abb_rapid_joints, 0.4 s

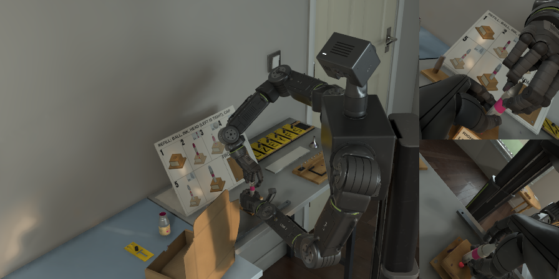R joints 88 63 -118 103 118 -74 -121, 357 -281 110, 3 3 -100, -85 53 -2, 29, tips 12 19 104, 20 60 105, 5 60 105, -8 34 52, -18 33 47. L joints 13 -4 -65 73 -45 -5 137, 361 -276 68, -11 -97 -23, -99 12 0, 12, tips 13 -24 105, 19 -49 105, 6 -49 105, -8 -36 47, -19 -36 42. Torso joints 855. Base. Camera 313 1411 1245, 10 -87 -49, -100 -8 -6
T_ROB_R: MoveAbsJ [87.8,63.2,-118.4,102.7,118.3,-73.6,-121.4], vmax, fine, tool0;
T_ROB_R: g_MoveTo 28.9;
T_ROB_R: Set_thumb [12.4,18.8,104.3];
T_ROB_R: Set_index [20.2,60.3,105.0];
T_ROB_R: Set_middle [5.0,60.5,105.2];
T_ROB_R: Set_ring [-8.1,33.7,51.9];
T_ROB_R: Set_little [-18.1,32.9,47.2];
T_ROB_L: MoveAbsJ [12.8,-4.3,-64.7,73.3,-44.6,-5.3,136.8], vmax, fine, tool0;
T_ROB_L: g_MoveTo 11.8;
T_ROB_L: Set_thumb [12.9,-24.5,105.2];
T_ROB_L: Set_index [19.3,-48.8,105.5];
T_ROB_L: Set_middle [6.3,-49.0,105.2];
T_ROB_L: Set_ring [-8.3,-36.2,46.8];
T_ROB_L: Set_little [-18.7,-35.5,42.5];
Set_torso [855.5];
Set_base [0.0,0.0,0.0];

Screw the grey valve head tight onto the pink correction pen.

T_ROB_R: MoveAbsJ [84.5,80.3,-117.2,112.6,120.1,-44.3,-84.1], vmax, fine, tool0;
T_ROB_R: g_MoveTo 30.1;
T_ROB_R: Set_thumb [12.2,18.2,104.3];
T_ROB_R: Set_index [20.5,60.8,105.4];
T_ROB_R: Set_middle [4.9,60.8,105.2];
T_ROB_R: Set_ring [-8.1,33.7,54.7];
T_ROB_R: Set_little [-18.0,33.1,49.6];
T_ROB_L: MoveAbsJ [12.8,-4.2,-64.8,73.4,-44.6,-5.3,136.8], vmax, fine, tool0;
T_ROB_L: g_MoveTo 0.0;
T_ROB_L: Set_thumb [14.7,-47.1,97.0];
T_ROB_L: Set_index [18.2,-39.5,101.9];
T_ROB_L: Set_middle [4.9,-39.0,100.5];
T_ROB_L: Set_ring [-8.4,-36.4,46.8];
T_ROB_L: Set_little [-18.4,-35.6,42.4];
